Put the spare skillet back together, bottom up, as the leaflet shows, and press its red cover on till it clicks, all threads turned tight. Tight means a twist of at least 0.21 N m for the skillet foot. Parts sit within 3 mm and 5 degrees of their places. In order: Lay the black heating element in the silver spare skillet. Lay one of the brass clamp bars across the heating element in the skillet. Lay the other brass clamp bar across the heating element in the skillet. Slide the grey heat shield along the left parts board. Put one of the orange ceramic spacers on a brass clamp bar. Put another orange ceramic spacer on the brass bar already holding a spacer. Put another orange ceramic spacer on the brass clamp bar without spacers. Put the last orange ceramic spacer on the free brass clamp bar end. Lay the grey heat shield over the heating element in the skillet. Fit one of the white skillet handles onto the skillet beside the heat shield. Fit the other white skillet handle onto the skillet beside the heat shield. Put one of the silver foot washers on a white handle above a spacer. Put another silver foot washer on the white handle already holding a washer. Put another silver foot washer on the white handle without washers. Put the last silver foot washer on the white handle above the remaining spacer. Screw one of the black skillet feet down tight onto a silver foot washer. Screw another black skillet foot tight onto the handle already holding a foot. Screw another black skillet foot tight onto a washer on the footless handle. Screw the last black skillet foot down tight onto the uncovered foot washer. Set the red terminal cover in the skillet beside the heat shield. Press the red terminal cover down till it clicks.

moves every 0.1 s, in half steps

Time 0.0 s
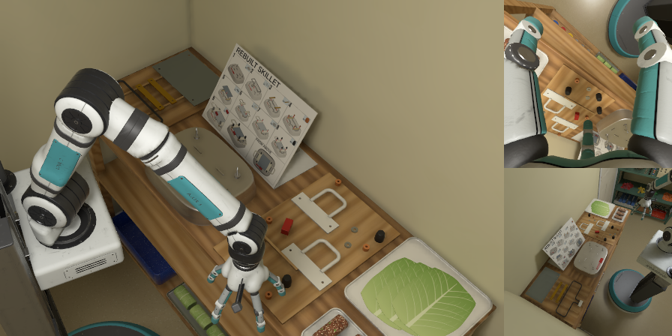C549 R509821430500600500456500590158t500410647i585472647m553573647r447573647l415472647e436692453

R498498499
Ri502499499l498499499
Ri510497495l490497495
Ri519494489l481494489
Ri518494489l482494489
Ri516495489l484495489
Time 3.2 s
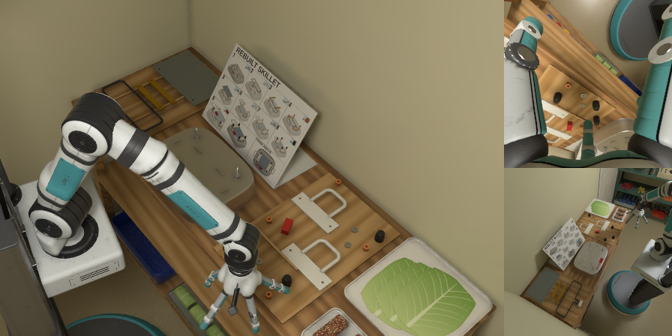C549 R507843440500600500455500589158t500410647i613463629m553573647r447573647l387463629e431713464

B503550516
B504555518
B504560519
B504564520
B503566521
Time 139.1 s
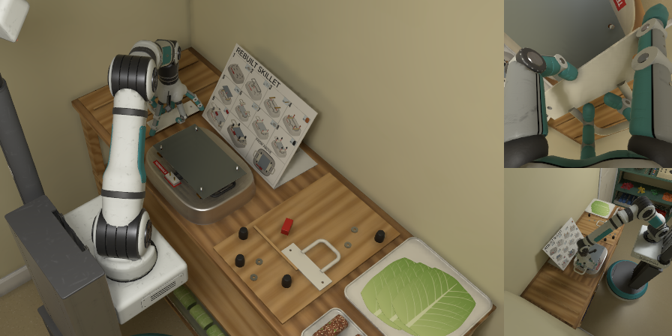C549 R449848606501600500436501577048t500466636i596469643m517526633r483526633l407470643e443733517

R500556496502500501500
R500528496
hold
R500496496500500500500
hold
R502498497
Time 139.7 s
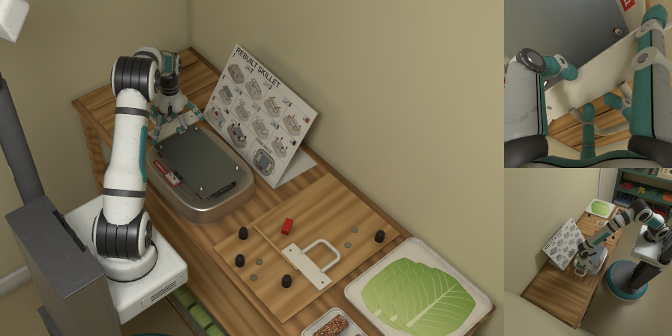C549 R449856605500600500436500577048t500466636i595469643m517526633r483526633l407470643e443736520

R508504491498500499500t500528476i504499497m493479487r506479488l504501502
R514508480497500498500
R516510477497500498500
R514510480497500498500
R509512485497498498500
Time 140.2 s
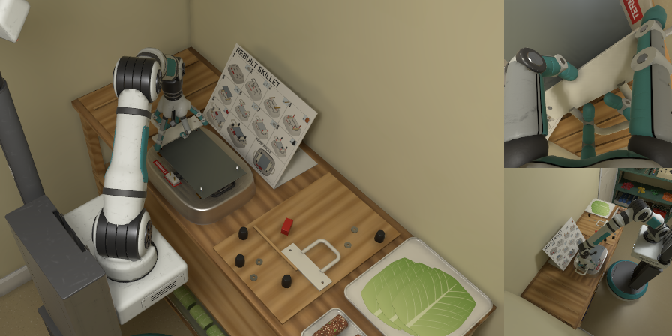C549 R453859602502600497436503577048t500466636i595469643m517526633r483526634l407470643e444736520

R504510489
R501508494499500497500m494479487r505479488
R499506497
R499506497
R499508497
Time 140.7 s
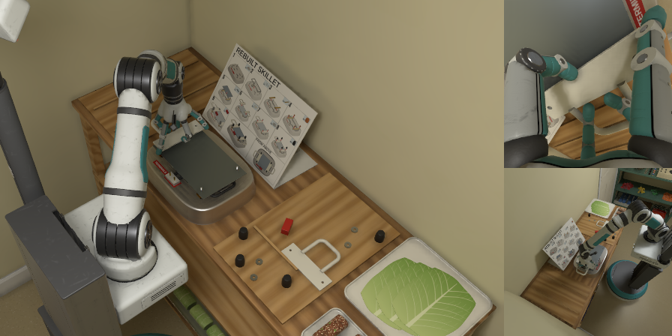C549 R453862600503600496436505577048t500466636i595469643m517526633r483526634l407470643e444738522

R499514497
R501516498t500522484i504499498m493486492r507486492l503501501
R501510498t500508495i501500499m499494498r501494498l501500500
R499500497t500499500i499500500m501500500r499500500l500499500
Rt500499501i499500501r499500500l500500501
